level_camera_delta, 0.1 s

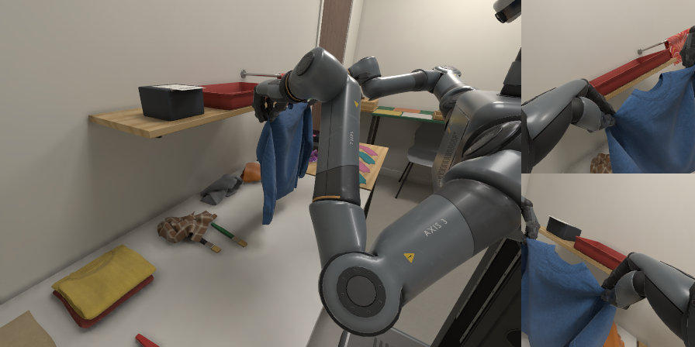R 161 129 838, -53 84 -10, -83 -49 28, 0, tips 15 39 123, 24 50 125, 6 49 125, -13 47 121. L 28 129 630, -12 84 52, 64 47 -61, 0, tips 16 -41 124, 24 -53 126, 6 -50 125, -13 -47 121. Base. Camera 1317, 1 43 90, 100 -2 0

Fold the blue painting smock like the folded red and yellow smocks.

R499501501500501500500t508539478i498475486m500486492r500500500 L500498500500500502501t508457475i498527486m500515492r500500500 B500500500
